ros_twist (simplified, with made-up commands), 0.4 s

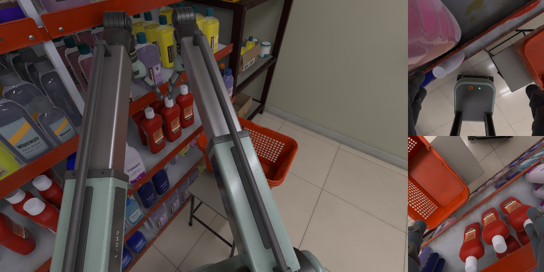R 682 -170 1082, 0 0 -100, 0 100 0, 126, tips 0 -75 146, 12 74 147, -12 74 147. L 663 13 1091, 0 0 -100, 0 -100 0, 126, tips 0 75 145, 12 -74 147, -12 -74 147. Camera 37 -25 1513, 66 -21 -72, -31 -95 0

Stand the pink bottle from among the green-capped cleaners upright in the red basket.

right_twist: {linear: {x: 0.001, y: 0.000, z: 0.000}, angular: {x: 0.00, y: 0.00, z: 0.00}}
right_gripper: {position: 0.122}
right_thumb: {thumb_x: 0.000, thumb_y: 0.012, thumb_z: 0.000}
right_index: {index_x: 0.000, index_y: -0.012, index_z: 0.000}
right_middle: {middle_x: 0.000, middle_y: -0.012, middle_z: 0.000}
left_twist: {linear: {x: -0.041, y: -0.013, z: -0.005}, angular: {x: 0.01, y: -0.05, z: 0.00}}
left_gripper: {position: 0.126}
left_thumb: {thumb_x: 0.000, thumb_y: 0.000, thumb_z: 0.000}
left_index: {index_x: 0.000, index_y: 0.000, index_z: 0.000}
left_middle: {middle_x: 0.000, middle_y: 0.000, middle_z: 0.000}
